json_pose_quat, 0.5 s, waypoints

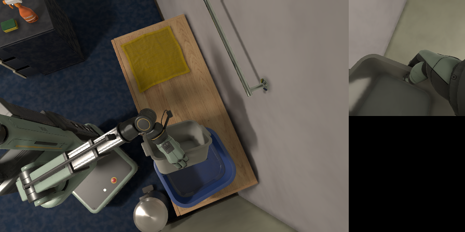R 459 520 377, 52 3 -86, 84 -24 49, 0, tips 15 42 124, 20 54 125, 4 55 124, -11 54 120. Camera 416 500 1335, -11 13 -99, 74 67 0
{"arm": {"position": [0.459, 0.520, 0.377], "rotation": [0.154, 0.756, 0.597, 0.219], "gripper": 0.000, "thumb": [0.015, 0.042, 0.124], "index": [0.020, 0.054, 0.125], "middle": [0.004, 0.055, 0.124], "ring": [-0.011, 0.054, 0.120]}}

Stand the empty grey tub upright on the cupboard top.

{"arm": {"position": [0.410, 0.585, 0.330], "rotation": [-0.048, 0.788, 0.592, 0.162], "thumb": [0.017, 0.074, 0.106], "index": [0.019, 0.030, 0.111], "middle": [0.004, 0.050, 0.121], "ring": [-0.012, 0.052, 0.119]}}
